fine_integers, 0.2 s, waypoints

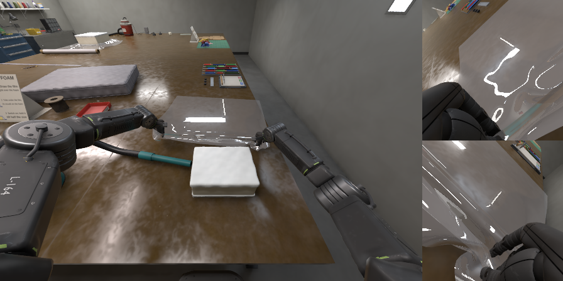R 684 -255 19, 0 0 -100, 100 -2 0, 2, tips 17 43 102, 17 76 107, 3 41 107, -10 56 102, -23 58 92. L 708 257 80, 0 1 -100, -100 1 0, 0, tips 13 -31 106, 14 -41 105, 4 -40 106, -11 -38 102, -23 -40 92. Base. Head 0 43. Camera 138 0 568, 73 0 -68, 0 -100 0
68442,-25498,1856,-22391,-22015,26,245,1679,4345,10164,1710,7644,10742,255,4057,10665,-1043,5579,10245,-2301,5779,9177,70794,25744,7983,-22057,22332,68,0,1256,-3102,10583,1436,-4131,10496,391,-4019,10624,-1066,-3844,10168,-2270,-4029,9200,0,0,0,-3,7500

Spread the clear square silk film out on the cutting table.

68480,-25504,4060,-22399,-22004,10,0,1414,5073,9802,1727,7748,10744,340,3425,10346,-1040,5585,10243,-2293,5786,9174,70771,25767,8006,-22052,22334,64,0,1441,-5239,9728,1592,-3013,10056,436,-3447,10268,-1065,-3838,10169,-2274,-4099,9196,5,8,-1,25,7500
